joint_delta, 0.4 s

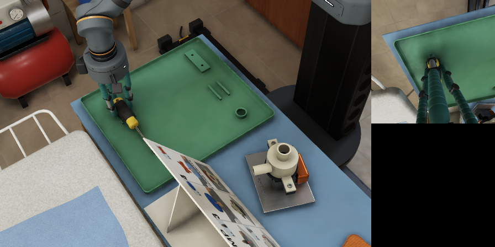R joints -4 15 68 60 -15 61 32, 693 -75 845, 0 1 -100, -87 -50 -1, 38. Torso joints 803. Base. Camera 933 727 1862, -28 -51 -81, -83 55 -6

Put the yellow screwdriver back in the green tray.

R501498503495500502500515
